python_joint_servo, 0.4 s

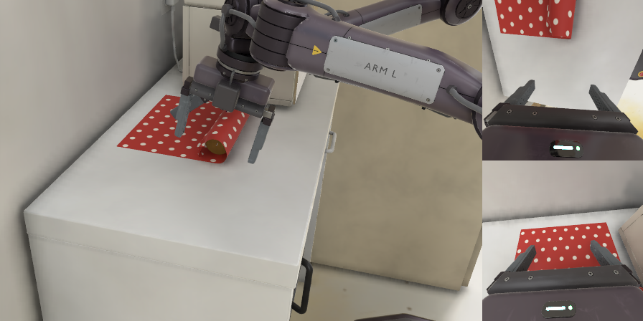R joints 10 9 -41 76 21 -35 22, 591 -59 55, 76 6 -65, 8 -100 0, 110. L joints -3 6 -10 103 -33 -86 -41, 455 151 96, 21 2 -98, -97 -8 -21, 110. Torso joints 840. Base. Camera 212 851 487, 24 -83 -50, -95 -31 6
right.servo_j([0.171, 0.149, -0.712, 1.324, 0.362, -0.614, 0.377])
right.gripper.move(0.110)
left.servo_j([-0.057, 0.102, -0.172, 1.802, -0.578, -1.507, -0.722])
left.gripper.move(0.110)
torso.move(0.840)
base.move(0.000, 0.000, 0.000)

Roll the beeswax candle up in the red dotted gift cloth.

right.servo_j([0.035, 0.234, -0.754, 1.554, 0.467, -0.675, 0.320])
left.servo_j([-0.054, 0.101, -0.172, 1.799, -0.578, -1.507, -0.722])
